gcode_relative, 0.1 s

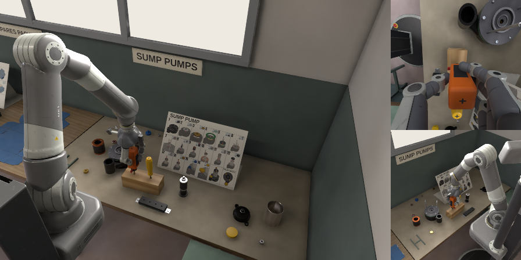R 473 10 173, 2 1 -100, 100 8 2, 35, tips 0 -23 174, 30 15 175, 0 35 179, -30 14 174. Base. Camera -296 -571 1029, 76 28 -59, 37 -93 4

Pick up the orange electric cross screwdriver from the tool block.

G91 G1 X-0.2 Y-0.3 Z0.7 A0.0 B0.0 C0.0 S20.5
